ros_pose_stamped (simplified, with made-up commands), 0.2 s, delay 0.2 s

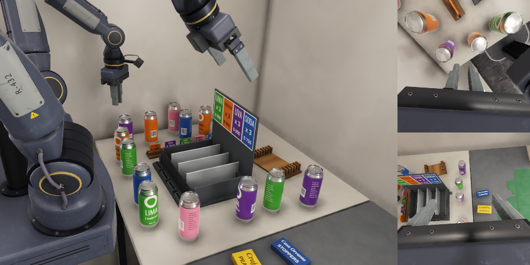R 408 -236 1293, 61 -2 -79, -3 -100 0, 110. L 300 299 1042, -1 1 -100, -70 -72 0, 17. Base. Camera 24 -775 1467, 44 78 -45, 88 -48 4
right_pose: {position: {x: 0.4081, y: -0.2364, z: 1.2929}, orientation: {x: 0.946, y: -0.017, z: 0.325, w: 0.005}}
right_gripper: {position: 0.1100}
left_pose: {position: {x: 0.2998, y: 0.2994, z: 1.0421}, orientation: {x: -0.926, y: 0.376, z: 0.005, w: 0.001}}
left_gripper: {position: 0.0170}
base: {forward: 0.0000, left: 0.0000, turn_left: 0.000}

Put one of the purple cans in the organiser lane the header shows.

right_pose: {position: {x: 0.4080, y: -0.2358, z: 1.2931}, orientation: {x: 0.946, y: -0.016, z: 0.325, w: 0.005}}
left_pose: {position: {x: 0.2999, y: 0.3000, z: 1.0423}, orientation: {x: -0.926, y: 0.376, z: 0.005, w: 0.001}}
base: {forward: 0.0094, left: -0.0031, turn_left: 0.096}
